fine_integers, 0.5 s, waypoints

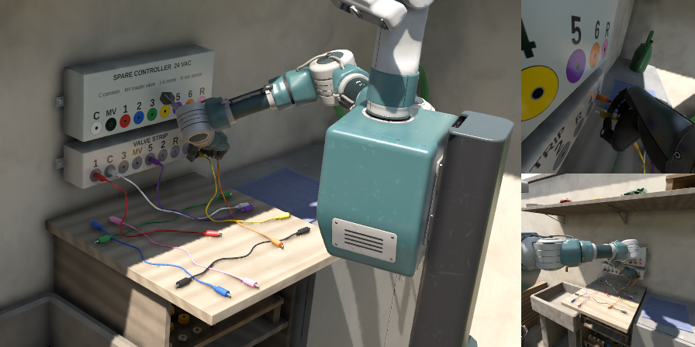R 613 -471 99, 40 -28 -88, -28 -95 17, 1, tips 18 36 106, 18 58 107, 7 45 63, -10 43 55, -22 41 50. Base. Camera -255 1251 864, 35 -86 -38, -91 -41 9
61338,-47133,9919,28149,-3407,6475,53,1778,3628,10565,1835,5816,10738,657,4546,6279,-1008,4288,5535,-2242,4150,5046,0,0,0

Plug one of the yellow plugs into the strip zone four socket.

61344,-47236,9848,27992,-3319,6408,0,1881,4322,10167,2035,5016,10341,657,4546,6181,-1008,4388,5485,-2165,4203,5062,5,-2,-2
